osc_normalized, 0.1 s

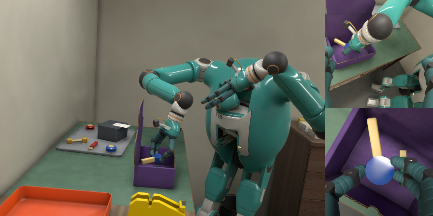R 527 -66 93, 33 -15 -93, -28 -96 5, 34, tips 0 -26 145, 12 25 146, -12 26 146. L 450 107 363, -8 -84 -54, -92 -15 36, 126, tips 0 75 145, 12 -74 147, -12 -74 147. Base. Camera 1415 684 548, -74 -63 -22, -66 75 8

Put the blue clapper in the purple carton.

[0.019, -0.005, -0.105, 0.000, 0.000, 0.000, 0.69, 0.000, 0.000, 0.000, 0.000, 0.000, 0.000, 0.000, 0.000, 0.000, 0.000, 0.000, 0.000, 0.000, 0.000, 0.000, -1.00, 0.000, 0.000, 0.000, 0.000, 0.000, 0.000, 0.000, 0.000, 0.000, 0.000, 0.000, 0.000]
